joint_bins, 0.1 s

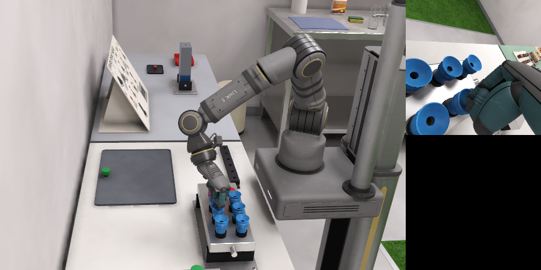R joints -65 31 -49 111 -117 -74 47, 351 236 125, 0 0 -100, -47 88 0, 0, tips 17 37 67, 15 39 104, 5 37 63. Torso joints 547. Base. Camera 546 1198 812, -14 -88 -45, -99 13 5

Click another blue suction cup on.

129 130 129 128 129 128 127 0 128 128 128 128 128 128 128 128 128 128 128 128 128
